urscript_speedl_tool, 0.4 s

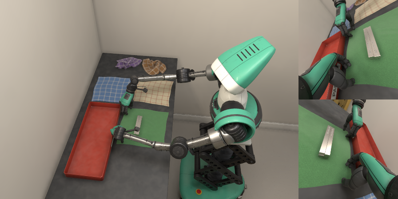R -146 1364 1154, 0 100 0, -53 0 -85, 41, tips 15 19 124, 23 75 125, 6 74 126, -10 40 66, -22 39 59. L -180 1364 927, 0 100 0, 31 0 -95, 40, tips 15 -19 125, 24 -74 126, 6 -75 125, -10 -40 66, -21 -39 60. Base. Camera 2229, 0 74 68, 100 0 0

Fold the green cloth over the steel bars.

speedl(in_tool([0.000, 0.001, 0.006, 0.00, 0.00, 0.00]), a=5) # right
rq_move(149) # right
set_thumb([0.000, 0.002, 0.003]) # right
set_index([0.000, 0.000, 0.000]) # right
set_middle([0.000, 0.000, 0.000]) # right
set_ring([0.000, 0.000, 0.000]) # right
set_little([0.000, 0.000, 0.000]) # right
speedl(in_tool([0.000, 0.001, -0.005, 0.00, 0.00, 0.00]), a=5) # left
rq_move(147) # left
set_thumb([0.000, 0.000, 0.000]) # left
set_index([0.000, 0.000, 0.000]) # left
set_middle([0.000, 0.000, 0.000]) # left
set_ring([-0.002, 0.001, 0.000]) # left
set_little([0.000, 0.000, 0.000]) # left
set_base([0.000, 0.000, 0.000])
